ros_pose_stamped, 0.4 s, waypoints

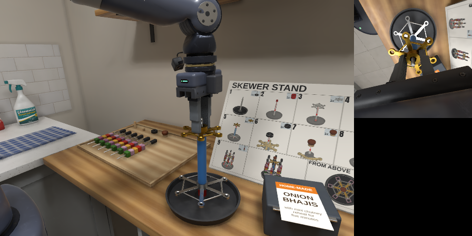R 465 -263 1117, 0 -1 -100, 100 2 0, 29. Base. Camera 103 -505 1272, 72 63 -30, 64 -76 -5
pose: {position: {x: 0.4646, y: -0.2626, z: 1.1173}, orientation: {x: 0.698, y: 0.716, z: -0.005, w: 0.001}}
gripper: {position: 0.0287}
base: {forward: 0.0000, left: 0.0000, turn_left: 0.000}

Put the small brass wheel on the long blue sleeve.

pose: {position: {x: 0.4651, y: -0.2627, z: 1.1097}, orientation: {x: 0.698, y: 0.716, z: -0.004, w: 0.003}}
gripper: {position: 0.0187}
base: {forward: 0.0001, left: 0.0002, turn_left: 0.000}
